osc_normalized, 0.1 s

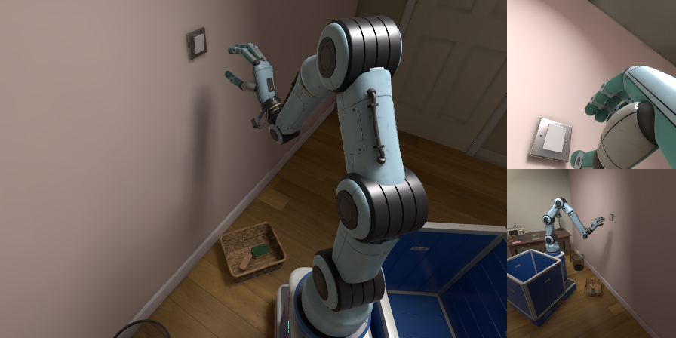R 560 -556 1067, 83 -54 10, -23 -17 96, 54, tips 18 20 148, 25 91 149, 5 91 149, -15 93 145, -33 94 130. Camera 450 309 1460, 3 -72 -70, -100 -6 1

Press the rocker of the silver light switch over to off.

[0.000, -0.005, 0.016, 0.000, 0.000, 0.000, 0.05, 0.000, 0.000, 0.000, 0.000, 0.000, 0.000, 0.000, 0.000, 0.000, 0.000, 0.000, 0.000, 0.000, 0.000, 0.000]
